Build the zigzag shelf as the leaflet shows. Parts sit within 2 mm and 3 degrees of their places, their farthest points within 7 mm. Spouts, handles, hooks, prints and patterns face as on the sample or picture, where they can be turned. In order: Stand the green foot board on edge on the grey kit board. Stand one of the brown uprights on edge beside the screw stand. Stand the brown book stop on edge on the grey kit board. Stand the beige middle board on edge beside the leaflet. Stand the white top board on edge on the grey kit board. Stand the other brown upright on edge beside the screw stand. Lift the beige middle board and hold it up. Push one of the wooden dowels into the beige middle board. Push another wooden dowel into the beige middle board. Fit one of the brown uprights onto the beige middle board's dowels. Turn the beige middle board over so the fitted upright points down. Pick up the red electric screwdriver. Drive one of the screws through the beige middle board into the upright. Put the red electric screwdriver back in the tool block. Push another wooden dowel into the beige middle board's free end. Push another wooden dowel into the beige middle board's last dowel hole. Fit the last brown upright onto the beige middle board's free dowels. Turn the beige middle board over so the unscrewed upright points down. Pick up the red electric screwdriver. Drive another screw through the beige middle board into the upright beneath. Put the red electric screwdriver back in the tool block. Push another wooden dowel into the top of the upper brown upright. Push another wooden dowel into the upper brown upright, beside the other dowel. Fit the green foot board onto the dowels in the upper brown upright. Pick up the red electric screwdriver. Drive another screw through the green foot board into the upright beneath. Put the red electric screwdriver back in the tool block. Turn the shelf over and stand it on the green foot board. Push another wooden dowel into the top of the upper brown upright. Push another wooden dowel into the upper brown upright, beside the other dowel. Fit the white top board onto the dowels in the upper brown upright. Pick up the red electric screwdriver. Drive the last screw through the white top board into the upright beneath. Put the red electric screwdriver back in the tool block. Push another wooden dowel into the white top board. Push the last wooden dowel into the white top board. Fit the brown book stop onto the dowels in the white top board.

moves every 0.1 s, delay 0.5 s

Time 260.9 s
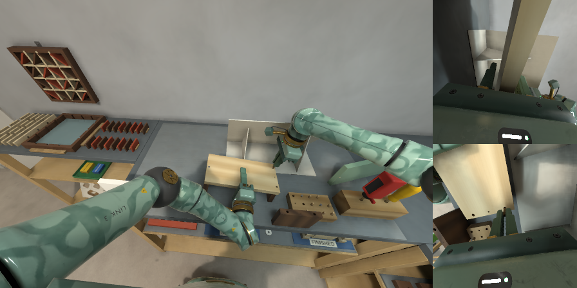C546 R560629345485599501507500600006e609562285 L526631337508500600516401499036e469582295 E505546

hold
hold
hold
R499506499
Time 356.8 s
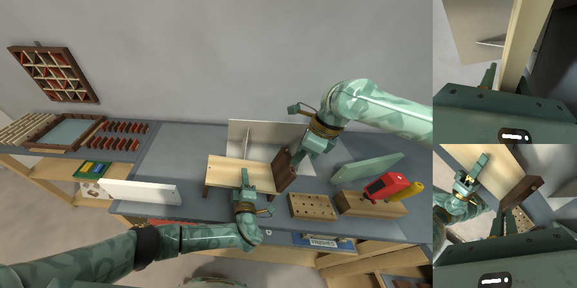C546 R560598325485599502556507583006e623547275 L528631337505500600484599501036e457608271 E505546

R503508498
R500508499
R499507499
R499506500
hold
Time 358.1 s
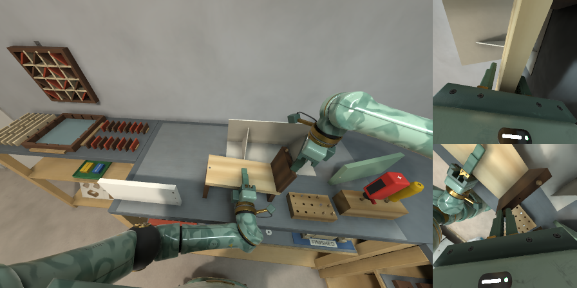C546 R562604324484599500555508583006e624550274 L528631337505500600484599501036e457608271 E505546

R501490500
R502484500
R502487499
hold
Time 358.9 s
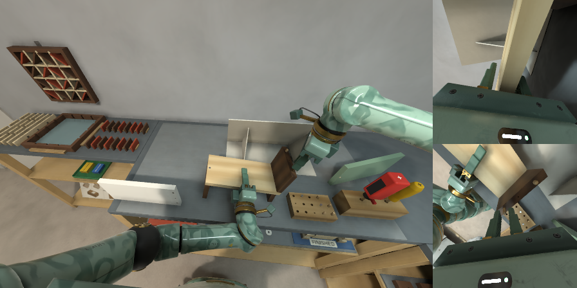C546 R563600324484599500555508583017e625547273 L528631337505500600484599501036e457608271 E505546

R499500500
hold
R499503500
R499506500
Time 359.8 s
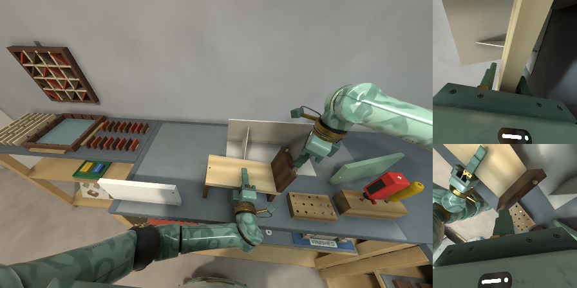C546 R563600324484599500555508583000e624548273 L528631337505500600484599501036e457608271 E505546

R499512499
R499510499
hold
hold
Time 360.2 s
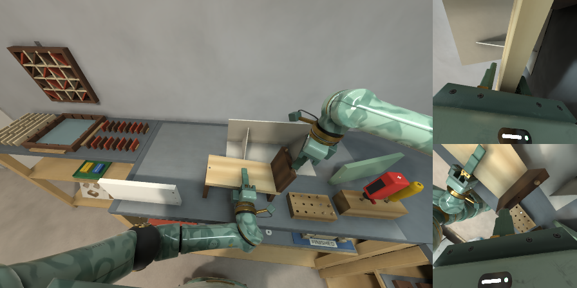C546 R562603324484599501555508583000e624549274 L528631337505500600484599501036e457608271 E505546

R499512499
R499513499
R499514499
hold
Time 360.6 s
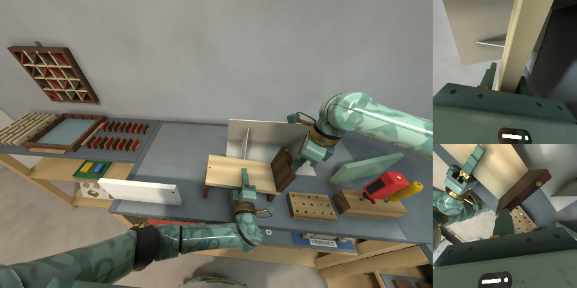C546 R562604324484599501555508583000e624550274 L528631337505500600484599501036e457608271 E505546

hold
hold
R498516500
R498518500
hold
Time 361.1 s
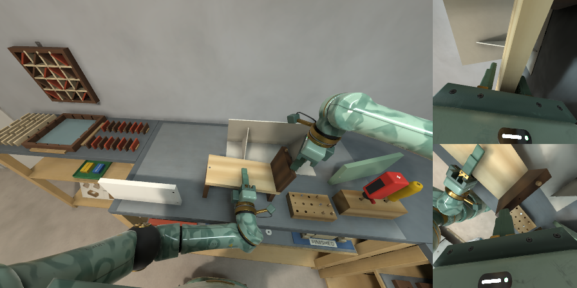C546 R562604324484599501555508583000e624550274 L528631337505500600484599501036e457608272 E505546

L500501502
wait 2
R499514500
R500509500
R504501501498502500500
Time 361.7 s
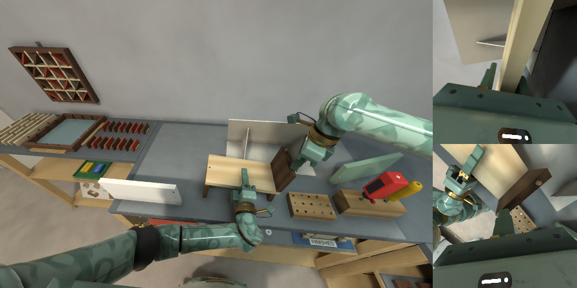C546 R562604325484599501555508583000e624550275 L528630337505500600484599501036e457608272 E505546

R509493502499506499500
R518488505499513499500
R525488507498519498500
R531494510497525497500
R535499512497528496510
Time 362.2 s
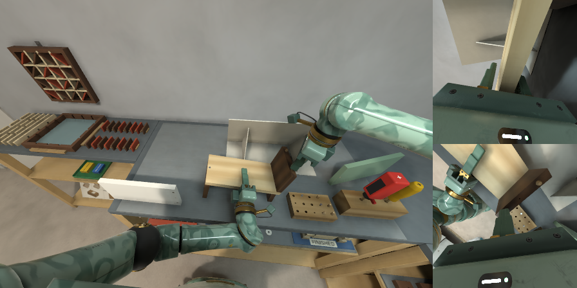C546 R563604324484599500556509582000e624550274 L528631337505500600484599501036e457608271 E505546

R535502512497530496500
R533501511498531497511
R531500510499531497500
R530500510499530496510
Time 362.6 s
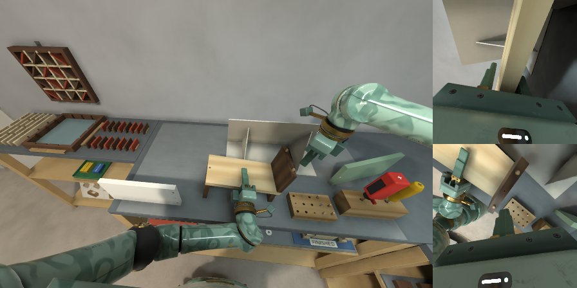C546 R573600327488599501576509565000e626546271 L527630337505500600484599501036e456608271 E505546

R529499510499530496500
R528500509499531496511
R528500509500531497500
R529499509500531497500
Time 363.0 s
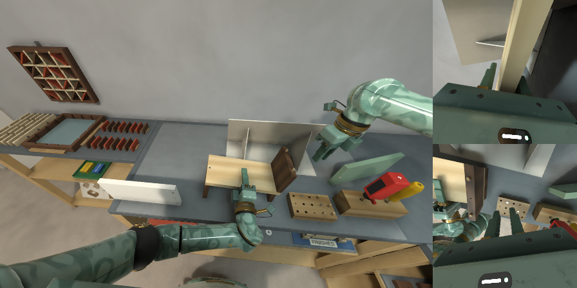C546 R588601333494600502598506520031e628544269 L527630337505500600484599501036e456608271 E505546

R529499509501531497500
R529500510501530496500e499494501
R529500510502530496500
R528499510502530497500
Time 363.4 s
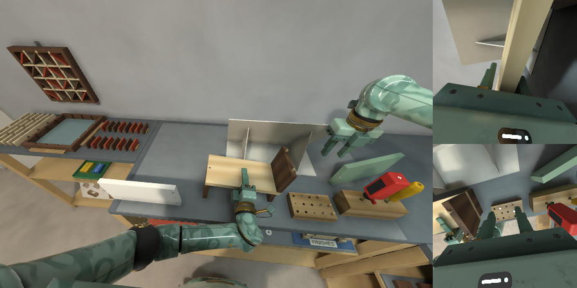C546 R599601337499600502598501480042e628542268 L527631337505500600484599501036e457608271 E505546

R528499509503531497500
R528501509503530497500
R526507509503527497500
R524515508503524497500
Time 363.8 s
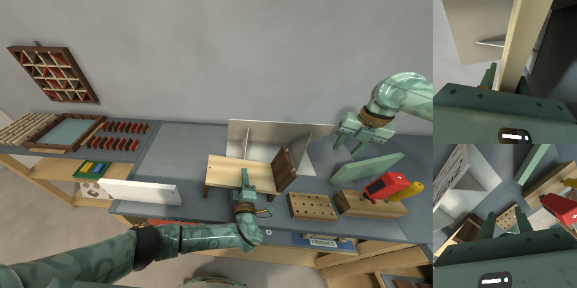C546 R612601341505600503579498439042e628540269 L528630337505500600484599501036e456608271 E505546

R520525506502519497500
R514530505502513498500
R509527503502508499500
R505519502501504500500
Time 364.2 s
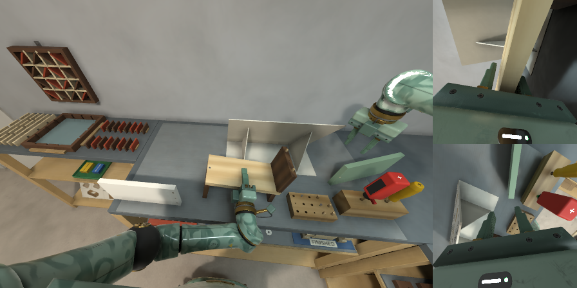C546 R625603346511599503542498409042e626540271 L527630337505500600484599501036e457608271 E505546

R502509500
R500503500
hold
hold
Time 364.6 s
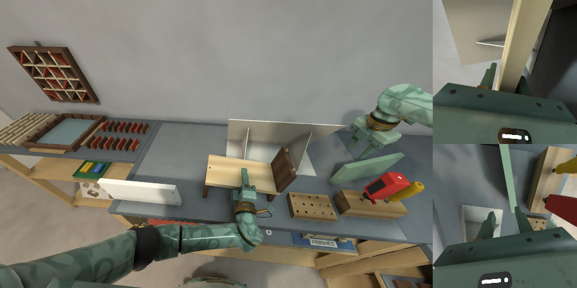C546 R630613347513599503525500403042e624545274 L527631337505500600484599501036e456608271 E505546

hold
hold
hold
R501503496500500499500
R502507492
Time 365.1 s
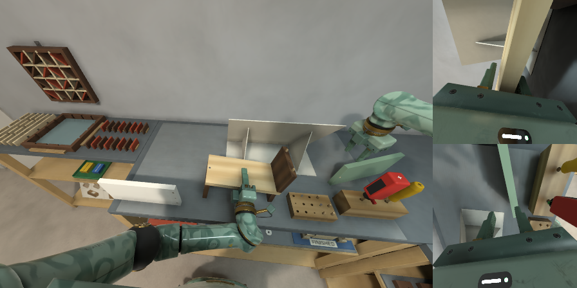C546 R631616348513599503524500403042e624546274 L527631337505500600484599501036e456608271 E505546

R504512488
R505516487500499500500
R505521490
R505526495
R505529499
R504530501
R504528501
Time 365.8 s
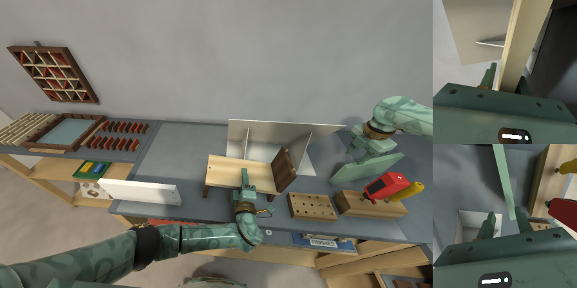C546 R632620344514599503524500403042e626548271 L527631337505500600484599501036e457608271 E505546

R503525501501500499486e492510507
R502517501
R501509501
R501503499500500500500
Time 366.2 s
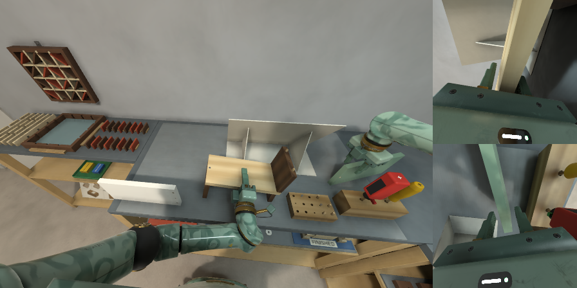C546 R635633342514599503525499403042e624553272 L527631337505500600484599501036e456608271 E505546

hold
hold
R500499500500500500472
R500500500
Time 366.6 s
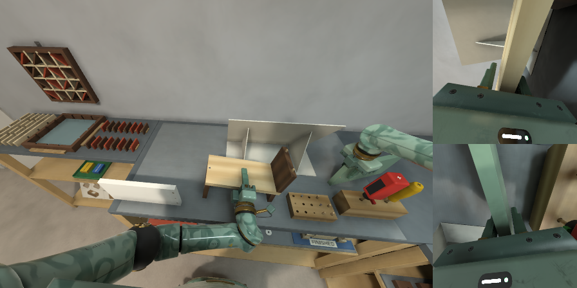C546 R636641343515599504525500403028e622557274 L527631337505500600484599501036e457608271 E505546

hold
hold
R499499500
R499493500
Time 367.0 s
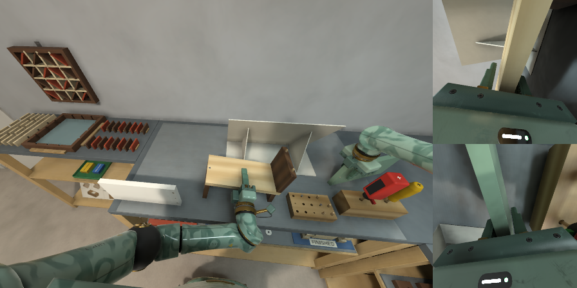C546 R636641343514599503525500403028e622557274 L528631337505500600484599501036e457608271 E505546

R499486500
R500475499
R500468499
R500471500
R500478500
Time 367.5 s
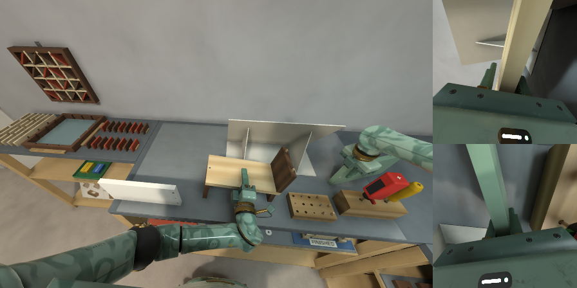C546 R636641343514599503525499403018e622557274 L527631337505500600484599501036e457608271 E505546

R500488500
hold
hold
R500498500
